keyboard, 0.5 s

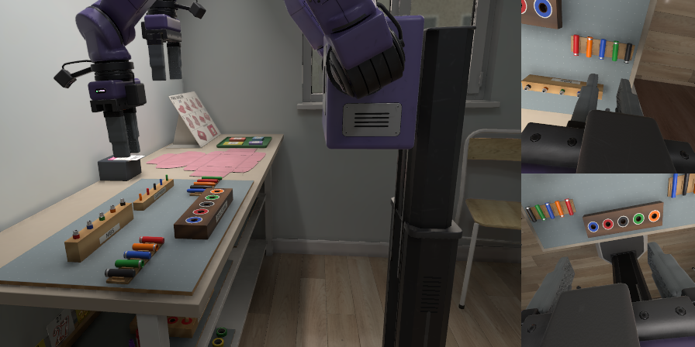R -213 6 899, 0 100 0, 13 0 99, 94. L -249 134 683, 4 100 1, -18 2 -98, 26. Base. Camera 1183, -1 26 96, 100 3 0

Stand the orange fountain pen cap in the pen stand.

L> d16 f8 w30 i1 e5 l4
